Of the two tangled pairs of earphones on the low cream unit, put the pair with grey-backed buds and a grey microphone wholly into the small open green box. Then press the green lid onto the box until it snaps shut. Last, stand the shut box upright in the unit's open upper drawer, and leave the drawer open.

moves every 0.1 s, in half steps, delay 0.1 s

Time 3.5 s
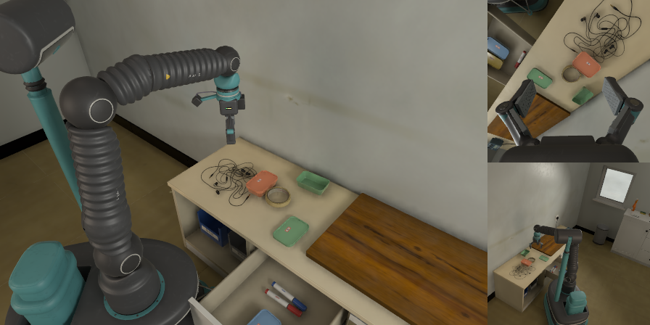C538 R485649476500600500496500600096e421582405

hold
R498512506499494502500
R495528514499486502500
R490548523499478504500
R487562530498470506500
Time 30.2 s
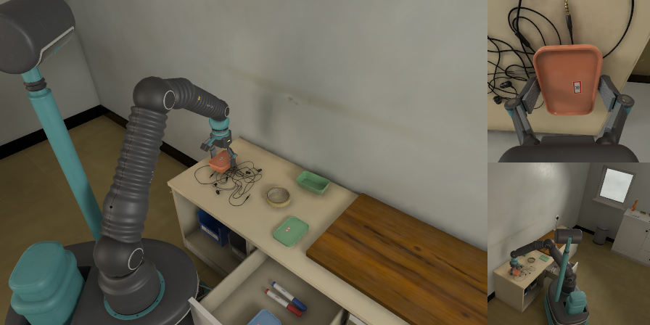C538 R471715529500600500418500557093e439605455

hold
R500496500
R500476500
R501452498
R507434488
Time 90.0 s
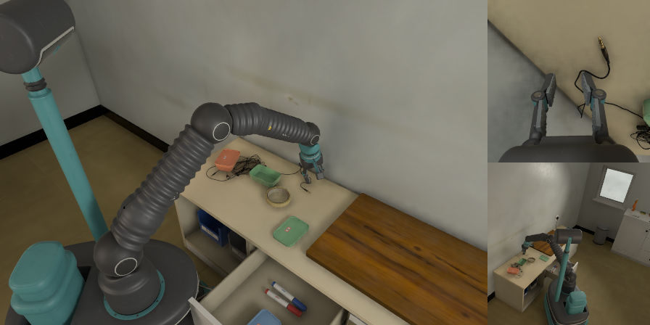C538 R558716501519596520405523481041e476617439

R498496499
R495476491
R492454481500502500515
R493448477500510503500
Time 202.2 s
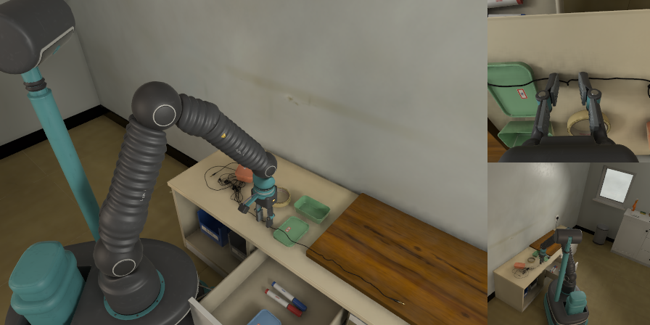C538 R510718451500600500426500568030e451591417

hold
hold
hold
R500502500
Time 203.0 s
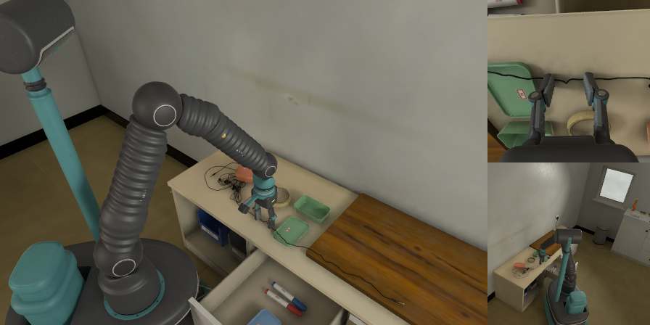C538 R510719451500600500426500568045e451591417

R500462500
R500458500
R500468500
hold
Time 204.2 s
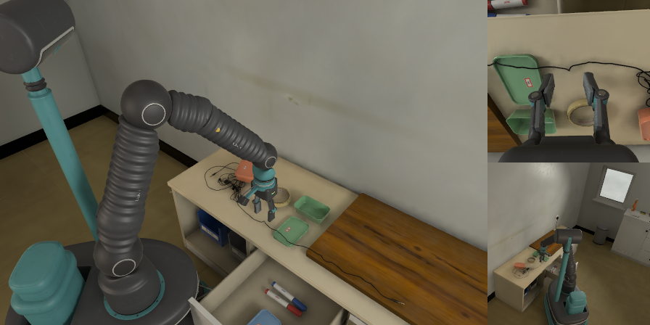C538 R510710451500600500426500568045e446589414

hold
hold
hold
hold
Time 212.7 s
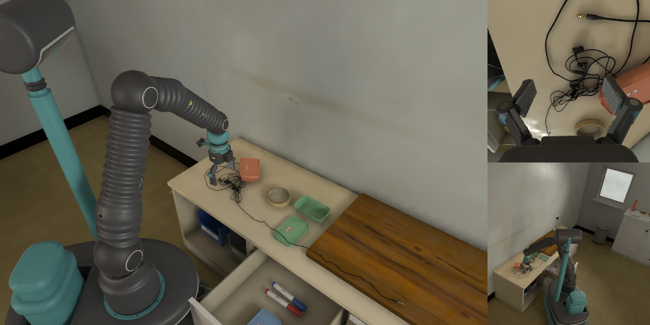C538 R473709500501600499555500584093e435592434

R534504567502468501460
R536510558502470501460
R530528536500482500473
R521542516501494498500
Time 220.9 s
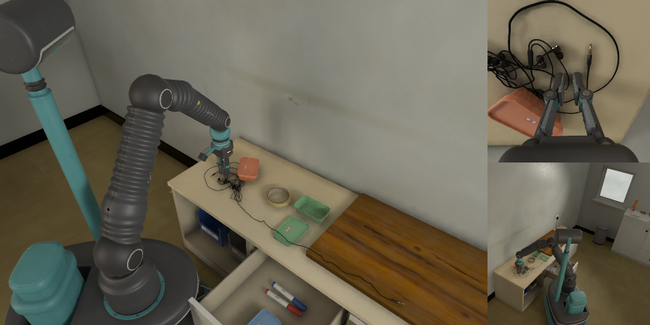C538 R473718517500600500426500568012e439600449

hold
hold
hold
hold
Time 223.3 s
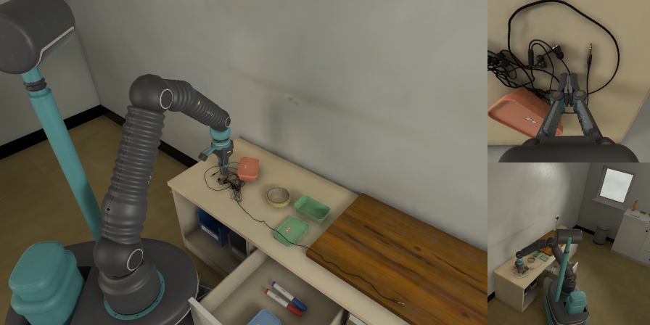C538 R473718517500600500426500568000e439600449

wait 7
R498498499
R501486496
R500476493500504500500
R503480490500522500500
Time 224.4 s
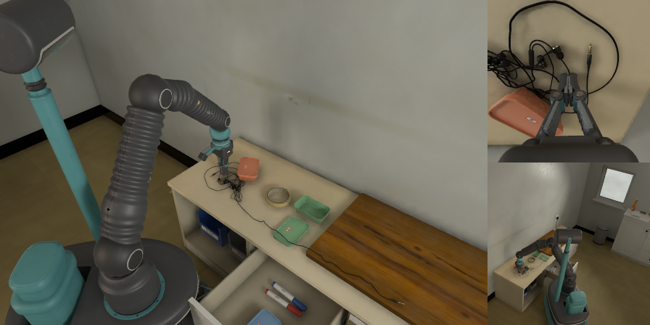C538 R473717516500600500426500568000e439600448

R503492487500542500500
R503498482500560500500
R503500480500572500500
R503500477500578500500
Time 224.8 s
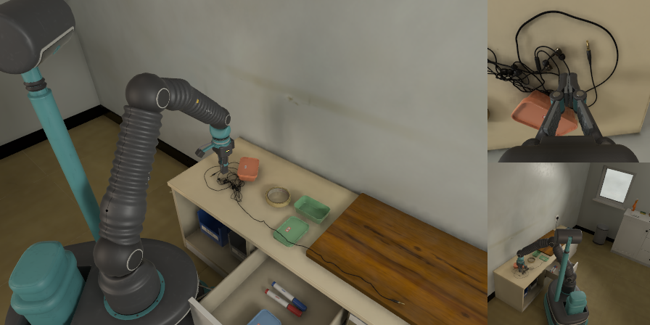C538 R473715514500600500447500585000e438598445

R503500480500576500500
R502500481500568500500
R502500484500556500526
R502498491500532500500
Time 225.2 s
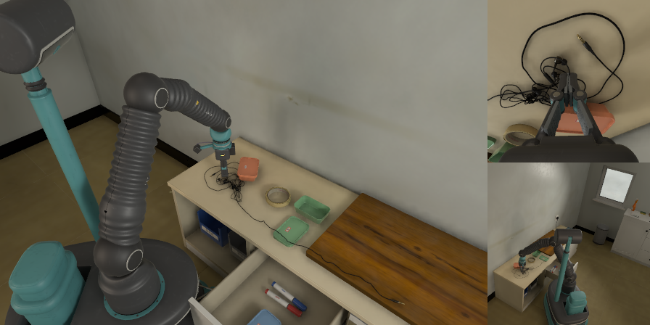C538 R474715509500600500499500600000e438597443

R500500497500512500500
R500500500
hold
hold
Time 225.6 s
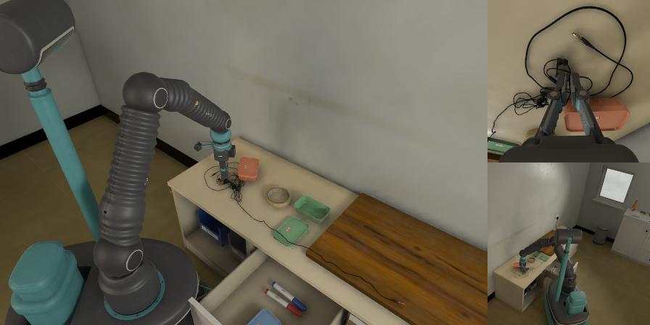C538 R474715508500600500514500599011e438596442

hold
hold
R500496500500500500534
R502480507
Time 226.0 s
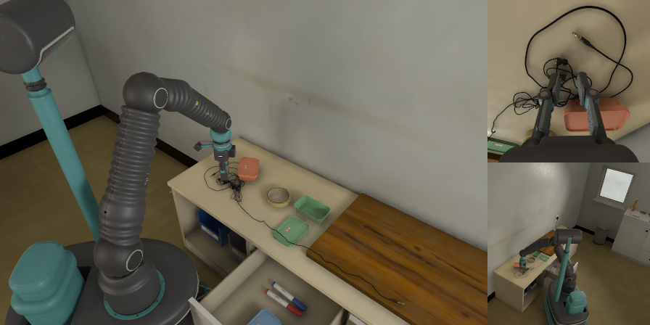C538 R474715508500600500513500599026e438596442

R505462514500498500500
R510466520500488500500
R516480525500478500500
R518492526500476500500
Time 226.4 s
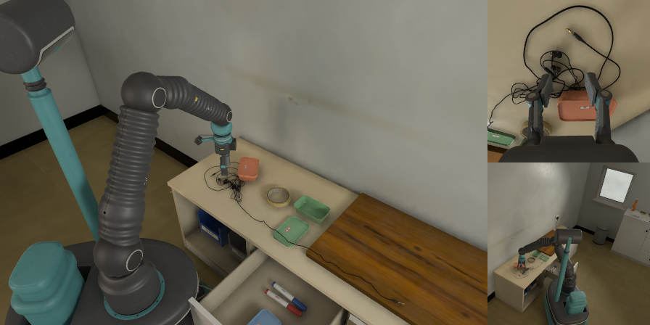C538 R475709511500600500508500600059e437596441

R516494522500480500500
R507496513500488500500
R504498505
hold
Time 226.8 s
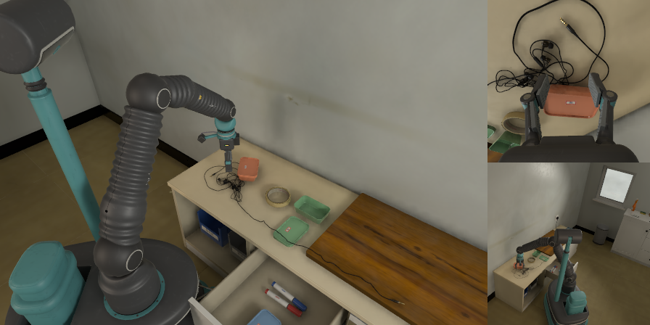C538 R478707515500600500496500600060e439598444

hold
R499506502500492500460
R499514504500484500460
R501522506500478500460
R501526508500474500500
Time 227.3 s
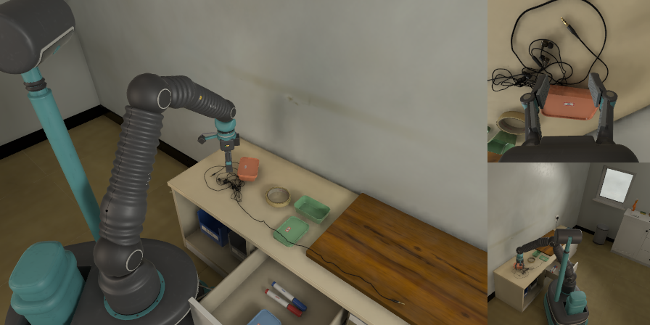C538 R478709516500600500490500600060e439598445

R500526507500478500500
R501526506500484500463
R500530503
R500530500501496498500
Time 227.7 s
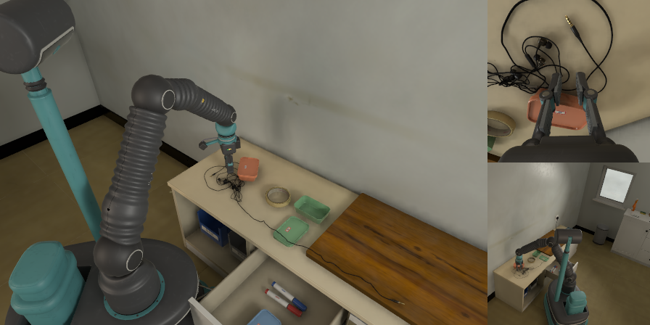C538 R478715517500600499475500597020e441601448

R500520500
hold
hold
R500502500502500501487
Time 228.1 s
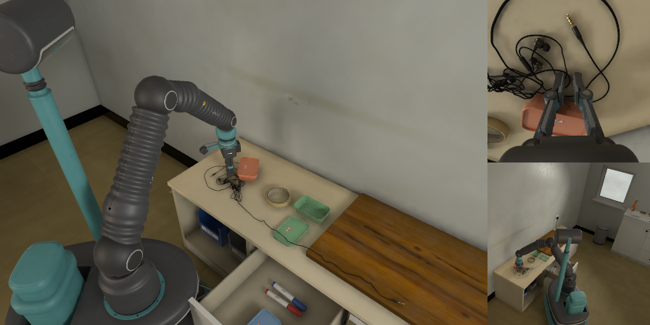C538 R478718517501600500473500596013e442602450

hold
hold
hold
hold
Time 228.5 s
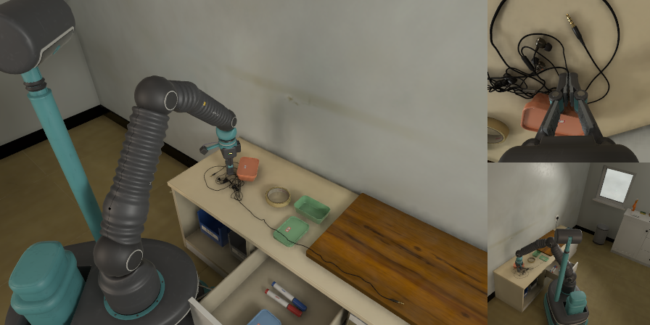C538 R478719517500600500473500596001e442602450

hold
hold
R498490506
R497480513
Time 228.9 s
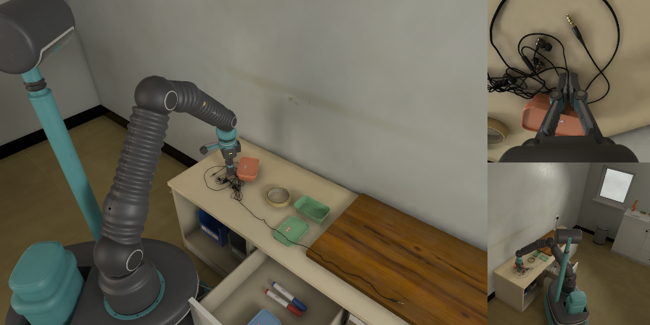C538 R478719517500600500473500596001e442602450

R497482523
R498490526
R498496519
hold
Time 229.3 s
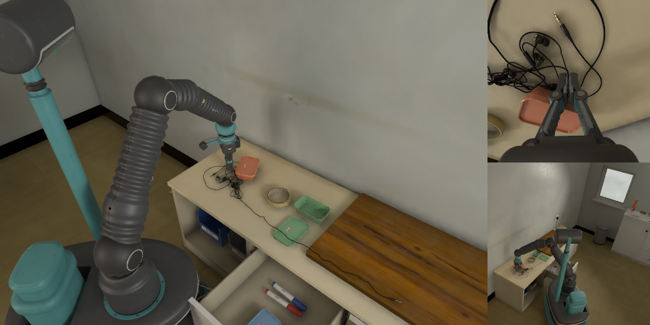C538 R478716521500600500473500596001e441603451

hold
hold
hold
hold
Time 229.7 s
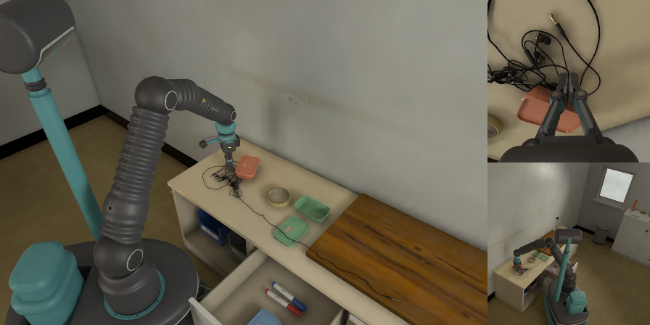C538 R478715522500600500473500596001e441603451

hold
hold
hold
hold
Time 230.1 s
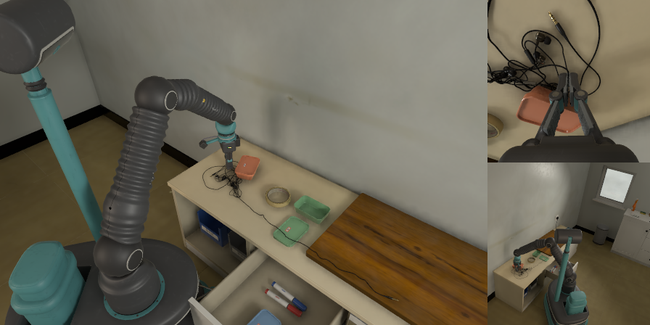C538 R478715522500600500473500596001e441603451

R500508493
R500514487500500500525
R500510490
R501502496
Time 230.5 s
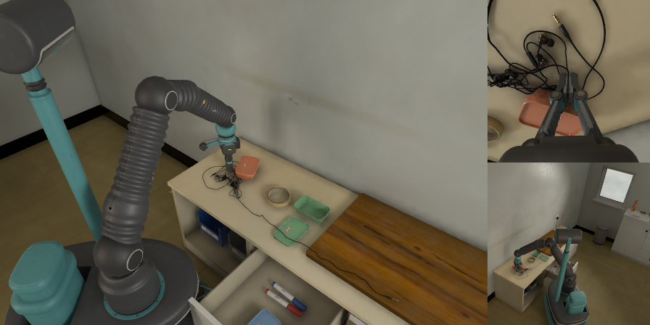C538 R478717521500600500473500596000e441603451

hold
hold
hold
R500498500
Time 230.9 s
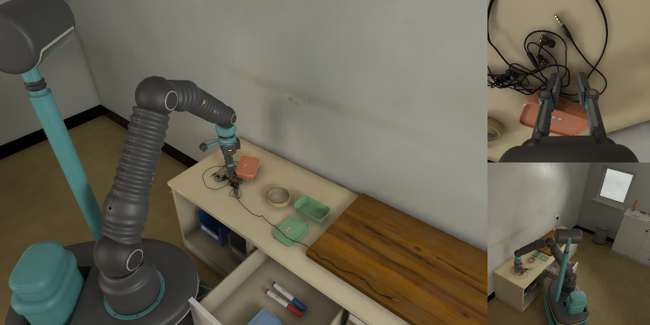C538 R478717521500600500473500596026e441603451

R497486500
R494472501500500500540
R493466500500500500540
R491472498500500500540
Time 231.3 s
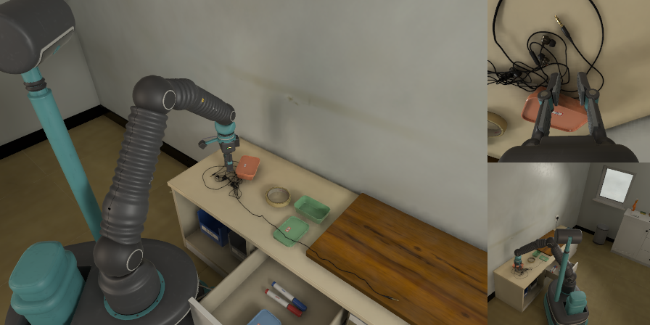C538 R477713521500600501473500596026e440602450

R493484500500500500540
R497494500500500500540
R500500500
hold
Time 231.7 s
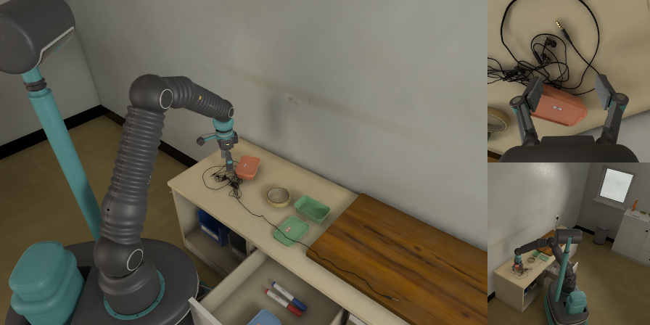C538 R476711521500600500473500596080e439600448

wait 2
R503502500500508500460
R504504501500516500500
R507506500500524500500
R507506500500528500500
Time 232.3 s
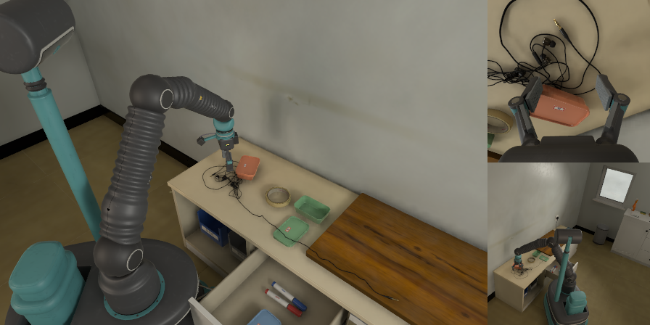C538 R476711521500600500479500598080e439600448

R509506502500530500500
R509506502500532500500
R510506500500532500500
R507506500500528500500
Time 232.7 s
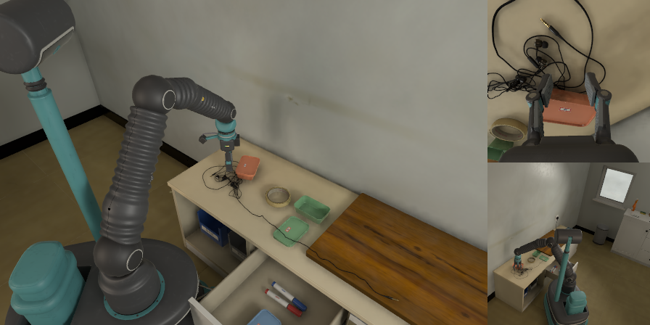C538 R478713521500600500500500600040e441601449

R506506499500522500500
R503504500500516500500
R503502500500508500500
hold
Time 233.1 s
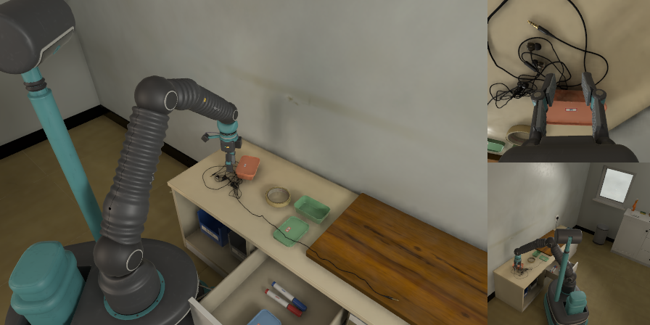C538 R480714521500600500517500599040e442602450

hold
R500500500500500500500
R500500500500500500470
R500502500500494500500
R500504500500490500500
R502506501500488500500
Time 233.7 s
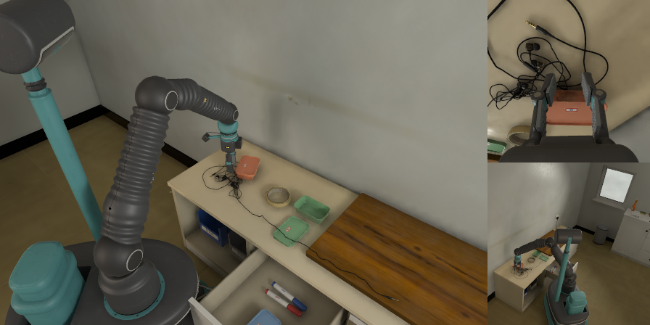C538 R480714521500600500517500599040e442602450

R502504501500490500500
R502502501500494500500
hold
hold
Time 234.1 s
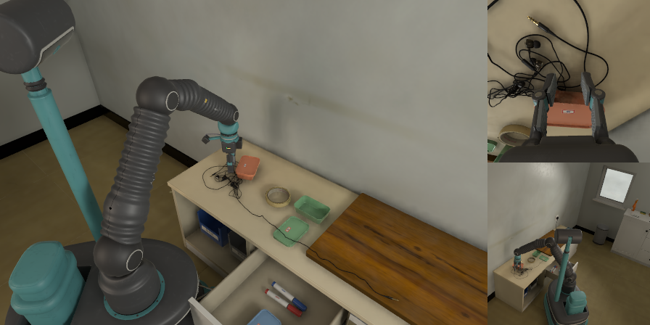C538 R480715521500600500510500599032e442603451

hold
hold
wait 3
R500508500
R500516500
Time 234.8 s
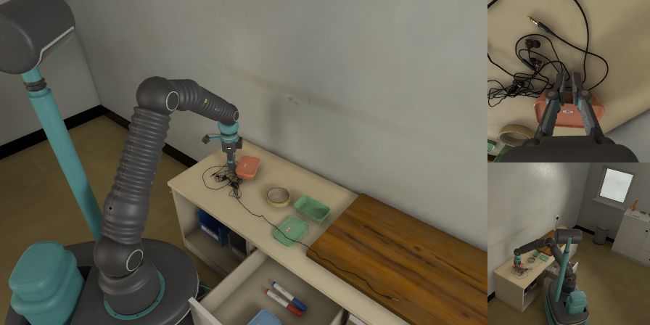C538 R480715521500600500510500600009e442603451

R498520499
R498516499
R500510500
hold
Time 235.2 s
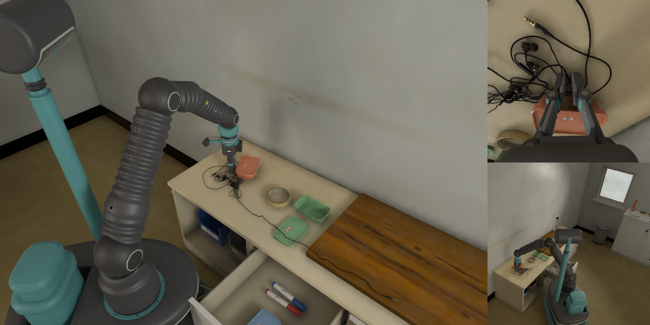C538 R480718521500600500510500600009e443604452

R500504500500500500491
hold
hold
hold
